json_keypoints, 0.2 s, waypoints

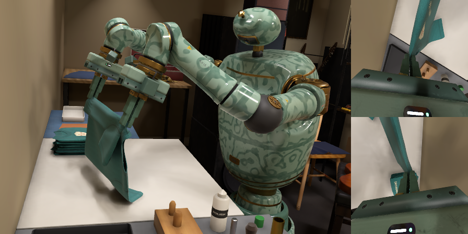R 678 -98 229, 35 -1 -94, 94 -2 35, 4. L 683 208 231, 37 -1 -93, -93 2 -37, 4. Base. Camera 975 939 443, -49 -84 -24, -87 48 9
{"right": {"points": [635.1, -96.6, 341.7, 666.3, -97.9, 225.3, 688.7, -98.4, 233.7]}, "left": {"points": [637.8, 210.0, 342.2, 671.6, 208.5, 226.5, 693.8, 208.1, 235.5]}, "base": [0.0, 0.0, 0.000]}

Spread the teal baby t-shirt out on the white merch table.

{"right": {"points": [642.9, -95.5, 359.4, 682.7, -95.4, 245.7, 701.0, -94.8, 253.9]}, "left": {"points": [629.7, 211.6, 359.1, 671.4, 212.3, 246.1, 689.9, 212.9, 254.8]}}
